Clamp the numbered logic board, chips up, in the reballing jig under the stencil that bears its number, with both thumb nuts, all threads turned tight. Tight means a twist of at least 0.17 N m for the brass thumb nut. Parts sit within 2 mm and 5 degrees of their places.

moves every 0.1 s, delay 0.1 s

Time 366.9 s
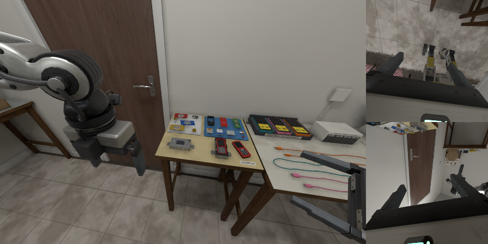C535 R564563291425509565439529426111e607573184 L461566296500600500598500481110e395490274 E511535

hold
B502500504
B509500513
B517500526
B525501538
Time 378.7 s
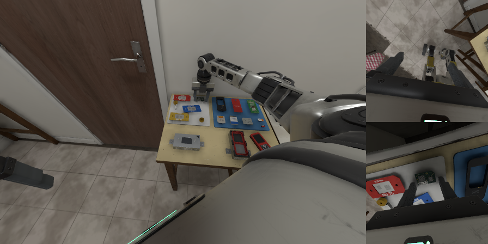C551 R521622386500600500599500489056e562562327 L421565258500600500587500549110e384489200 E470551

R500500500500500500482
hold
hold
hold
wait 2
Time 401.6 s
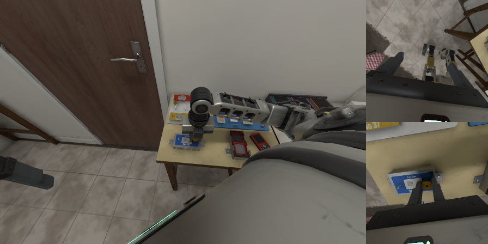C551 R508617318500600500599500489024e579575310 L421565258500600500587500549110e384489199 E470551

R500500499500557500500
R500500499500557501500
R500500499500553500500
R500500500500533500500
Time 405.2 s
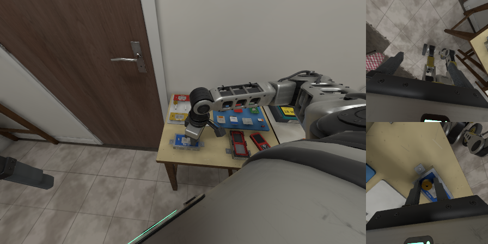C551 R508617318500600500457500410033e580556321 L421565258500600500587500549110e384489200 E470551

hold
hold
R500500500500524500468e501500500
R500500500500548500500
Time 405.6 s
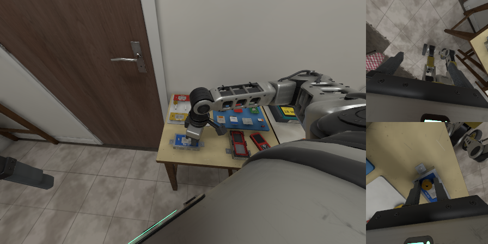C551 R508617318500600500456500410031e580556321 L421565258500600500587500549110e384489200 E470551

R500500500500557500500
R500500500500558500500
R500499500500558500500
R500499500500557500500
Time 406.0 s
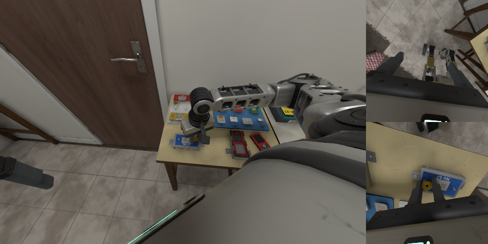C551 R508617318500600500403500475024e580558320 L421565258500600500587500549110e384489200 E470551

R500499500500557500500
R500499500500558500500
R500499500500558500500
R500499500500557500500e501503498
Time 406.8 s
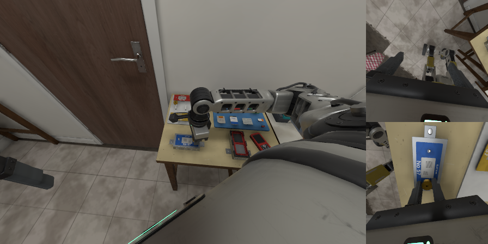C551 R508617318500600500492500600024e580564317 L421565258500600500587500549110e384489199 E470551

R501499500500557500500
R501499500500558500500
R501499500500558500500
R501499500500557500500
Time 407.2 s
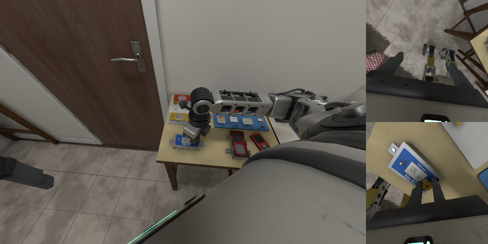C551 R508617318500600500572500570024e580567315 L421565258500600500587500549110e384489200 E470551

R500499500500557500500
R500499499500558500500
R500499499500558500500e498509495
R500499499500557500500
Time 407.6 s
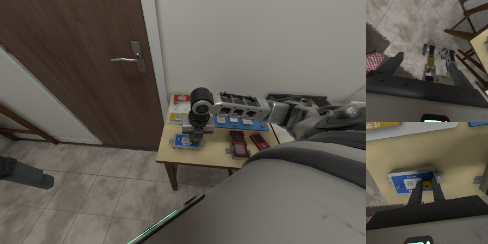C551 R508617318500600500599500489024e579572312 L421565258500600500587500549110e384489199 E470551

R500499499499557500500
R500499499499558500500
R500499500500558500500
R500499500500553500500
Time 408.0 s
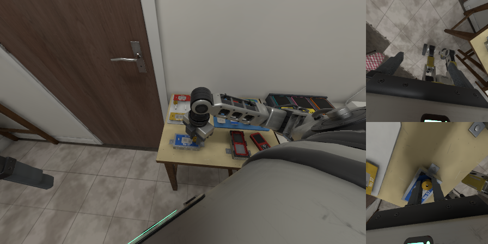C551 R508617318500600500556500417024e578577308 L421565258500600500587500549110e384489199 E470551

R500499500500533500500
hold
hold
R500499500500500500500
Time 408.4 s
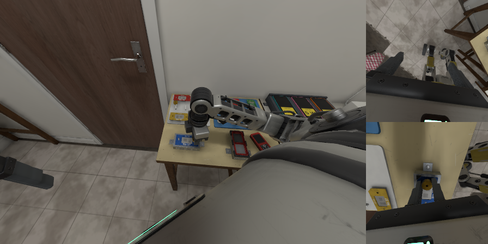C551 R508617318500600500519500402024e577581305 L421565258500600500587500549110e384489199 E470551

R500499500500496500510
R500499500500476500508
R500499500500454500500
R500500500500445500500
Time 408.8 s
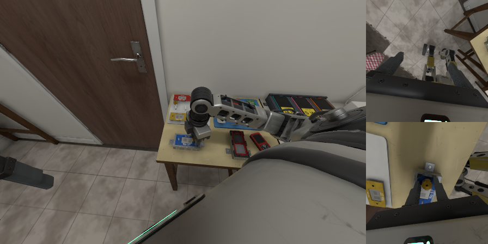C551 R508617318500600500543500410032e577580306 L421565258500600500587500549110e384489200 E470551

R500500500500443500500
R500500500500443500500
R500500499500443500500
R500500499500442500500
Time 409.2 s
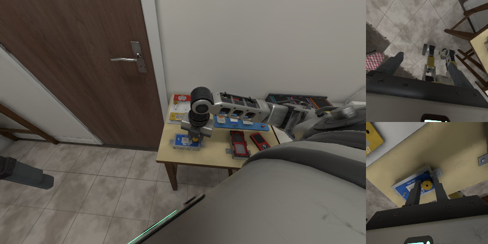C551 R508617318500600500596500474032e579574311 L421565258500600500587500549110e384489200 E470551

R500500500500442500500
R500500500500443500500
R500500500500443500500
R500500500500443500500
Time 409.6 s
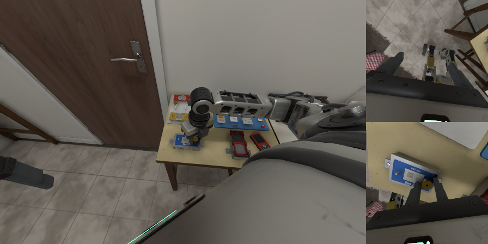C551 R508617318500600500582500557032e580569314 L421565258500600500587500549110e384489200 E470551

R500500500500443500500
R500500500500443500500
R500500500500443500500
R500500500500443500500
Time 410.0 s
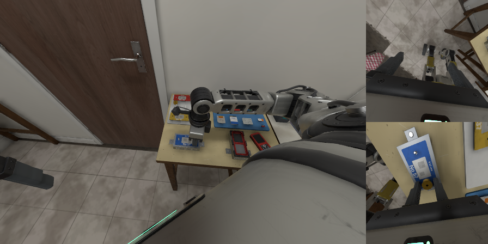C551 R508617318500600500509500600032e580565316 L421565258500600500587500549110e384489200 E470551

R500500500500443500500
R500500501500442500500
R500500501501442500500
R500500500501443500500e500490505
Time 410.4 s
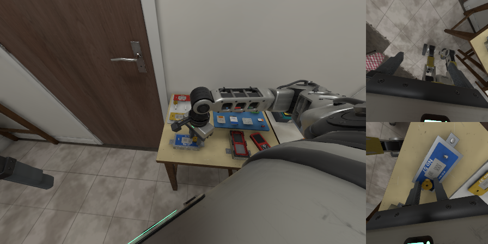C551 R508617318500600500429500570032e580562318 L421565258500600500587500549110e384489200 E470551

R500499500500443500500
R500499500500443500500
R501500500500443500500
R500500500500443500500
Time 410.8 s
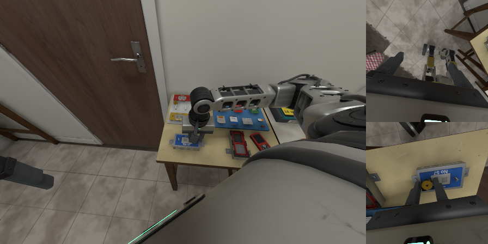C551 R508617318500600500400500491032e580558320 L421565258500600500587500549110e384489200 E470551

R500500500500443500500
R500500500500442500500
R500500500500446500500
R500500500500467500500
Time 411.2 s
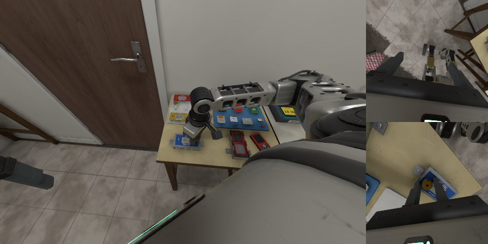C551 R508617318500600500442500418032e580556321 L421565258500600500587500549110e384489200 E470551

R500500500500489500500
hold
hold
R500500500500525500468
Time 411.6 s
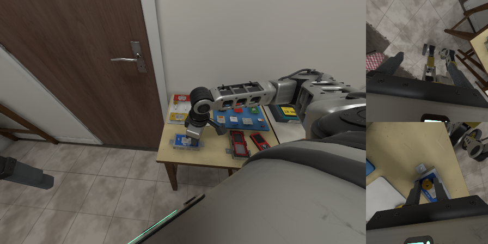C551 R508617318500600500459500409032e580555321 L421565258500600500587500549110e384489200 E470551

R500500500500549500500
R500500500500557500500
R500500500500557500500
R500500500500557500500
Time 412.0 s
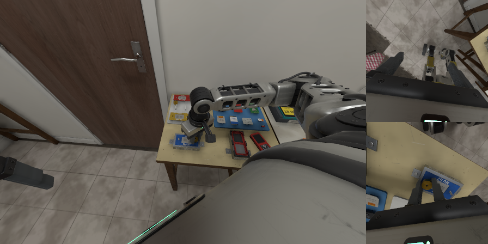C551 R508617318500600500410500456024e580557320 L421565258500600500587500549110e384489200 E470551

R500500500500558500500
R500500500500558500500
R500500500500557500500e501504498
R500500500500557500500
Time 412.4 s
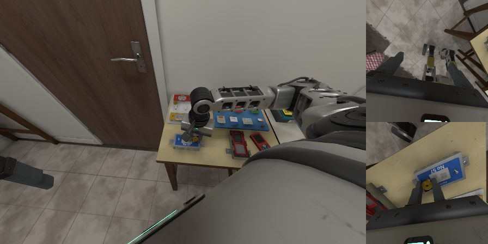C551 R508617318500600500409500540024e580560319 L421565258500600500587500549110e384489200 E470551

R500500500500558500500
R500500500500558500500
R501500500500557500500
R501500500500557500500
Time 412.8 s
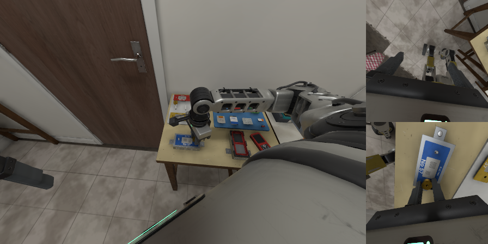C551 R508617318500600500472500596024e580563317 L421565258500600500587500549110e384489199 E470551

R501500500500558500500
R501500500500558500500
R500500500500557500500
R500500500500557500500e501507496
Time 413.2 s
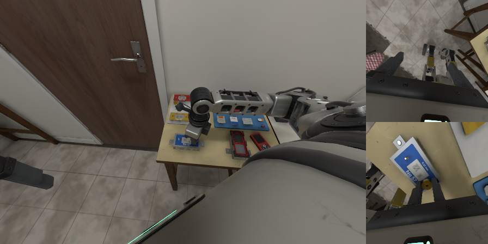C551 R508617318500600500556500583024e580567315 L421565258500600500587500549110e384489199 E470551

R500500500500558500500
R500500500500558500500
R500500500500557501500
R500500500500557501500
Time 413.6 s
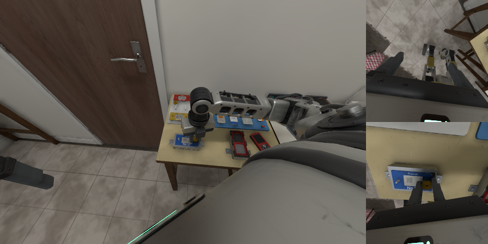C551 R508617318500600500600500510024e579571313 L421565258500600500587500549110e384489199 E470551

R500500499500558500500
R500500500500558500500
R500500500500557501500e498511492
R500500500500557501500
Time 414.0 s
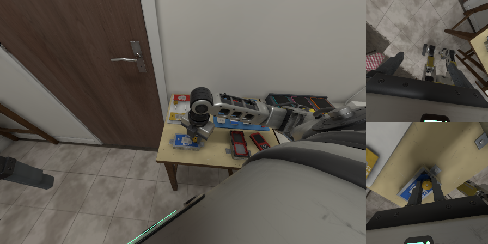C551 R508617318500600500571500430024e578576309 L421565258500600500587500549110e384489199 E470551

R500500500500553500500
R500500500500533500500
R500500500500512500500
hold
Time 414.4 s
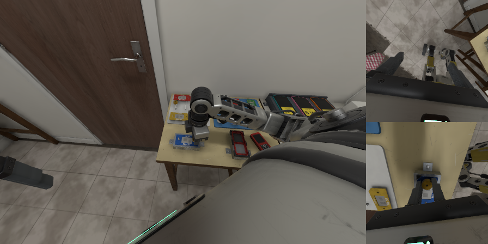C551 R508617318500600500517500402024e577581306 L421564258500600500587500549110e384489199 E470551

hold
R500500500500475500510
R500500500500451500508
R500500500500443500500
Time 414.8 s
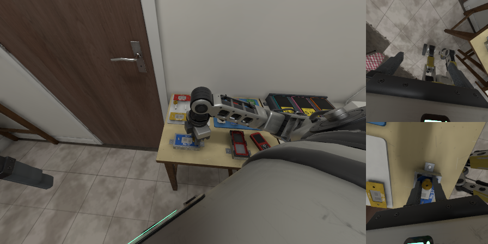C551 R508617318500600500541500409035e577580307 L421564258500600500587500549110e384489199 E470551

R500500500500443500500
R500500500500443500500
R500500500500442500500
R500500500500442500500
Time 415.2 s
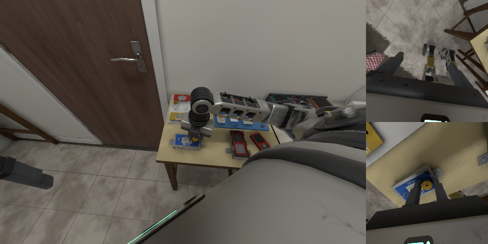C551 R508617318500600500596500473032e579574311 L421564258500600500587500549110e384489199 E470551

R500500500500443500500
R500500500500443500500
R500500500500442500500
R500500500500442500500
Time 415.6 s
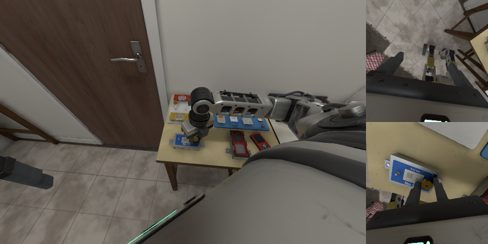C551 R508617318500600500582500557032e580569314 L421564258500600500587500549110e384489199 E470551

R500500500500443500500e500487507
R500500500500443500500
R500500500500442500500
R500500500500442500500
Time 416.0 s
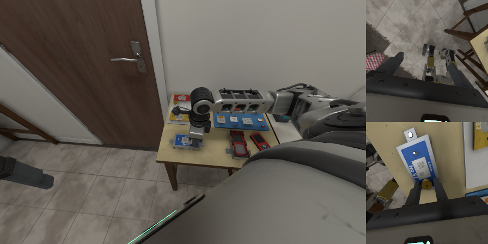C551 R508617318500600500509500600032e580564317 L421565258500600500587500549110e384489200 E470551

R500500500500443500500
R500500500500443500500
R500500500501442500500
R500500500501442500500
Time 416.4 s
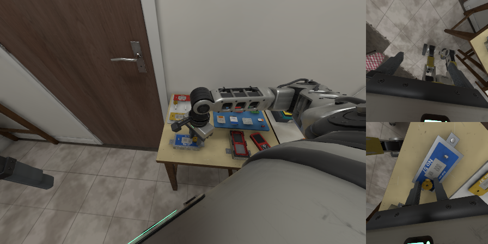C551 R508617318500600500429500571032e580561318 L421565258500600500587500549110e384489200 E470551

R500499500500443500500
R500500500500443500500
R500500500500442500500
R500500500500442500500
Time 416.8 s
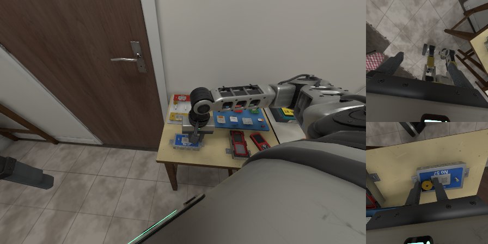C551 R508617318500600500400500491032e580559320 L421565258500600500587500549110e384489200 E470551

R500500500500443500500
R500500500501443500500
R500500500500446500500
R500500500500467500500
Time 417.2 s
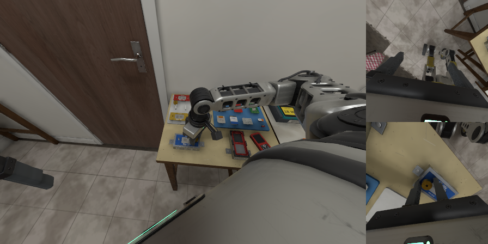C551 R508617318500600500443500418032e580556321 L421565258500600500587500549110e384489200 E470551

R500500500500489500500
R500500500500498500500
hold
R500500500500504500468
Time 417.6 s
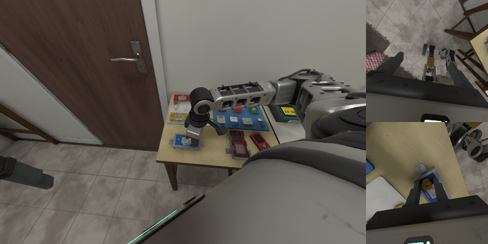C551 R508617318500600500460500408032e580556321 L421565258500600500587500549110e384489200 E470551

R500500500500525500500
R500500500500546500500
R500500500500556500500
R500500500500557500500
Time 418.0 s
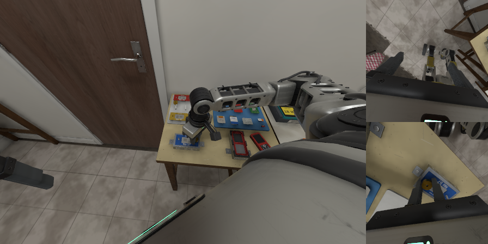C551 R508617318500600500423500436024e580557321 L421565258500600500587500549110e384489200 E470551

R500500500500557500500e501502499
R500500500500558500500
R500500500500558500500
R500500500500558500500
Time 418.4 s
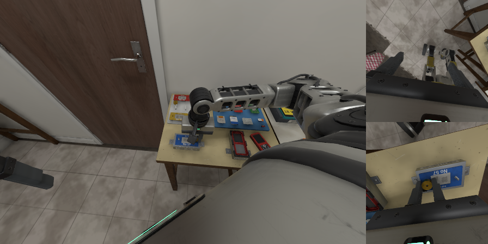C551 R508617318500600500402500519024e580559320 L421565258500600500587500549110e384489200 E470551

R500500500500557500500
R500500500500557500500
R500500500500558500500
R500500500500558500500
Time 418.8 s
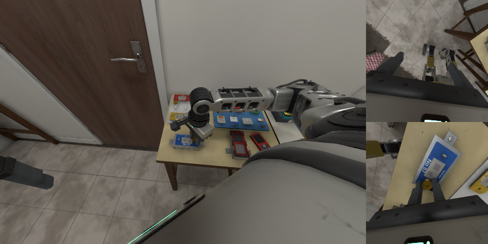C551 R508617318500600500451500587024e580562318 L421565258500600500587500549110e384489199 E470551

R500500500500557500500
R501500500500557500500
R501500500500558500500
R500500500500558500500
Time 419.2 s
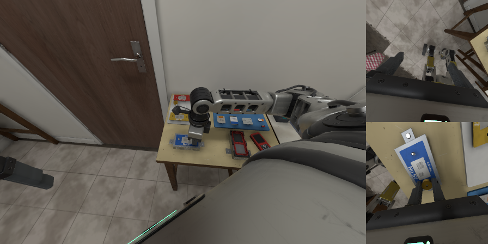C551 R508617318500600500536500593024e580565316 L421565258500600500587500549110e384489199 E470551

R500500500500557500500
R500500500500557500500
R500500500500558500500e500507495
R500500500500558500500
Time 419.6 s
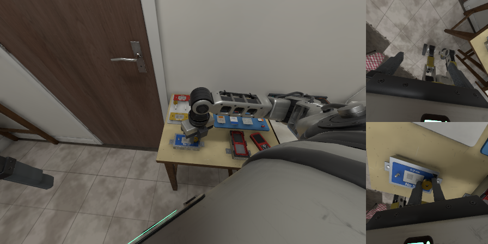C551 R508617318500600500595500532024e580569314 L421565258500600500587500549110e384489200 E470551

R500500500500557500500
R500500500500557500500
R500500500500558500500
R500500500500558500500
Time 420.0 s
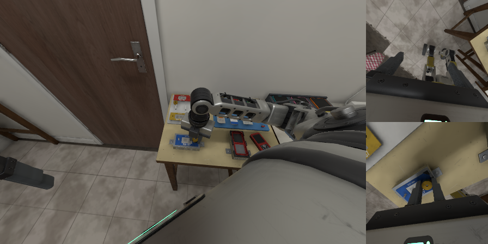C551 R508618318500600500586500448024e579574311 L421565258500600500587500549110e384489200 E470551

R500500500500557500500
R500500500500553500500e496512492
R500500500500533500500
R500500500500512500500
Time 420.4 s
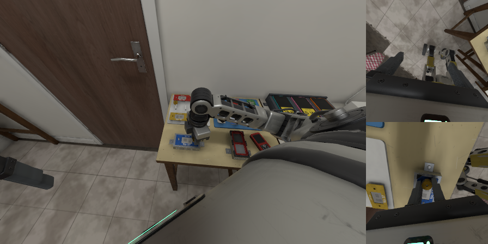C551 R508618318500600500522500402024e577580307 L421565258500600500587500549110e384489200 E470551

hold
hold
R500500500500476500510
R500500500500452500508
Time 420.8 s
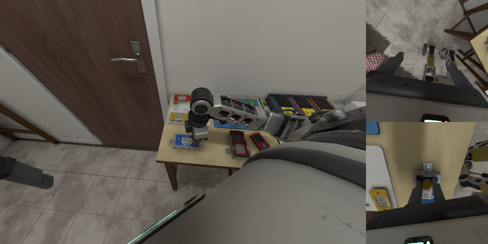C551 R508617318500600500522500402029e577580306 L421565258500600500587500549110e384489200 E470551

R500500500500444500500
R500500500500443500500
R500499500500443500500
R500499500500444500500
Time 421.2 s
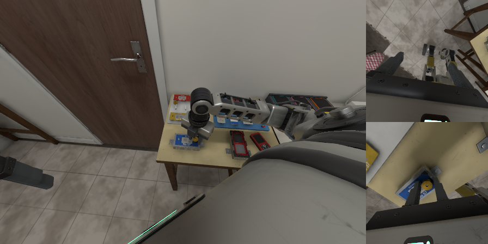C551 R508617318500600500588500452032e579575310 L421565258500600500587500549110e384489200 E470551

R500500500500444500500
R500500500500444500500
R500500500500444500500
R500500500500443500500
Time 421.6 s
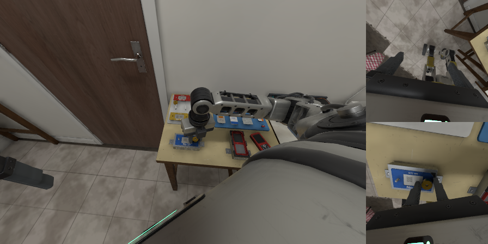C551 R508617318500600500594500535032e580570313 L421565258500600500587500549110e384489200 E470551

R500500500500443500500
R500500500500444500500
R500500500500444500500
R500500500500444500500
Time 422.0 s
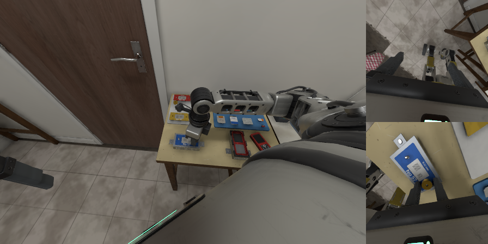C551 R508617318500600500534500594032e580566316 L421565258500600500587500549110e384489200 E470551

R500500500500444500500
R500500500500443499500
R500500500501443500500
R500500500500444500500
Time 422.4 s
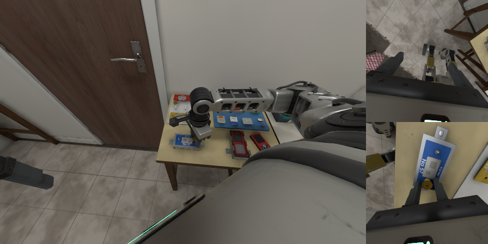C551 R508617318500600500451500587032e580563318 L421565258500600500587500549110e384489200 E470551

R500500500500444500500
R500500500500443500500e500490505
R500500500500443500500
R500500500500444500500
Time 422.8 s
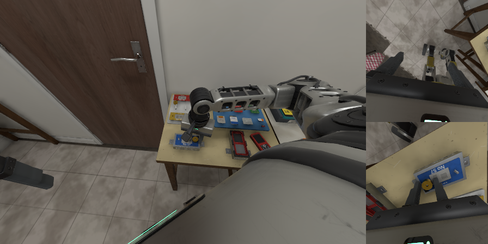C551 R508617318500600500402500520032e580559319 L421565258500600500587500549110e384489199 E470551

R500500500500444500500
R500500500500448500500
R500500500500467500500
hold
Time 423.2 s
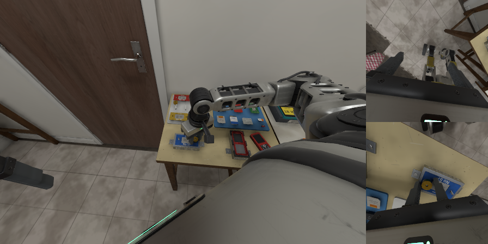C551 R508618318500600500417500445032e580557321 L421565258500600500587500549110e384489200 E470551

hold
hold
R500499501500525500468
R500500500500549500500
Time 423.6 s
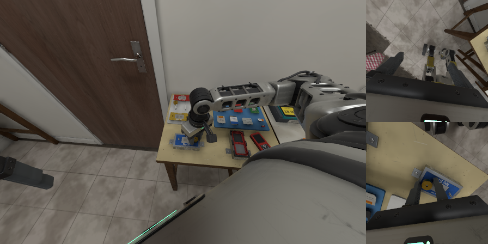C551 R508617318500600500416500445032e580557321 L421565258500600500587500549110e384489200 E470551

R500500500500557500500
R500500500500558500500
R500500500500558500500
R500500500500558500500
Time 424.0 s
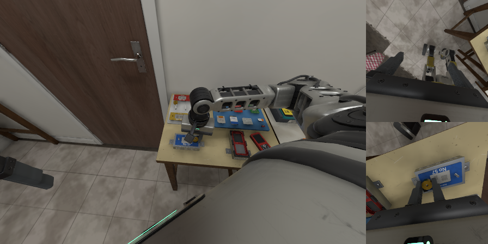C551 R508617318500600500404500528024e580559319 L421565258500600500587500549110e384489199 E470551

R500500500500558500500
R500500500500558500500
R500500500500558500500
R500500500500558500500e501505497
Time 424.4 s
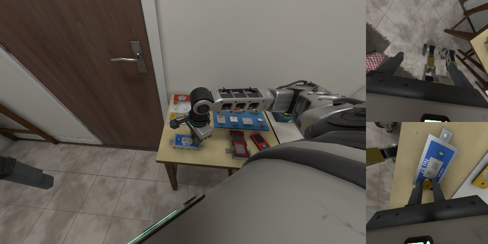C551 R508617318500600500461500592024e580562318 L421565258500600500587500549110e384489199 E470551

R500500500500558500500
R500500500500558500500
R500500500500558500500
R500500500500558500500
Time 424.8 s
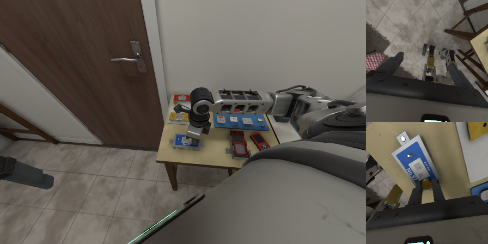C551 R508617318500600500546500589024e580565316 L421565258500600500587500549110e384489200 E470551

R500500500500558500500
R500500500500558500500
R500500500500558500500
R500500500500559500500e499508495
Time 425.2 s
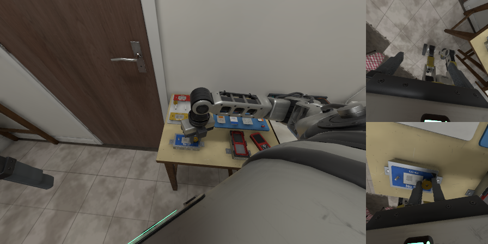C551 R508617318500600500598500522025e580570314 L421565258500600500587500549110e384489200 E470551

R500500500500559500500
R500500500500559500500
R500500500500559501500
R500500500500554500500
